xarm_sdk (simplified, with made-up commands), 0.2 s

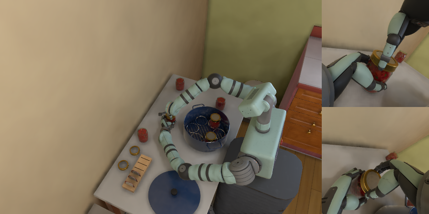R 610 -92 929, 1 0 -100, 46 -89 0, 57, tips 7 4 104, 19 73 106, 4 74 105. L 605 -95 880, -27 -91 -33, -96 28 1, 58, tips 11 -6 104, 18 -76 106, 3 -77 106. Base. Camera 105 937 2345, 32 -57 -76, -90 -44 -4
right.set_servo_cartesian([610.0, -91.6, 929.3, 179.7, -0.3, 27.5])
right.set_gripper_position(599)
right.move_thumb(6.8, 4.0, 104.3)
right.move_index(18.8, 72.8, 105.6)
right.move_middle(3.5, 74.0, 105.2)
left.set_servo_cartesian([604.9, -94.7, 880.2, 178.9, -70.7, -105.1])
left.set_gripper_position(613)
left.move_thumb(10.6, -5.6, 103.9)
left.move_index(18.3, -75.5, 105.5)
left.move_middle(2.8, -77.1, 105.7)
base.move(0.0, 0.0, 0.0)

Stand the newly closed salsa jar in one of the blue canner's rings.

right.set_servo_cartesian([610.5, -92.0, 929.5, 179.8, -0.3, 26.5])
right.set_gripper_position(441)
right.move_thumb(27.9, 41.5, 96.3)
right.move_index(15.9, 49.8, 102.1)
right.move_middle(2.9, 61.2, 103.2)
left.set_servo_cartesian([605.4, -94.9, 880.3, 180.0, -70.9, -104.9])
left.set_gripper_position(455)
left.move_thumb(12.1, -13.6, 103.4)
left.move_index(17.8, -69.5, 106.0)
left.move_middle(2.8, -74.6, 105.8)
base.move(0.0, 0.1, 0.0)
